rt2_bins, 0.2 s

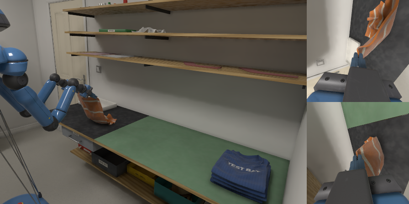R 638 -128 305, 79 -1 -61, -61 0 -79, 3. L 638 129 305, 79 0 -61, -61 0 -79, 3. Base. Camera -310 -1417 758, 77 57 -30, 61 -79 4

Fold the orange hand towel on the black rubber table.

0 125 127 147 129 116 128 255 125 129 147 128 116 128 250 128 128 128
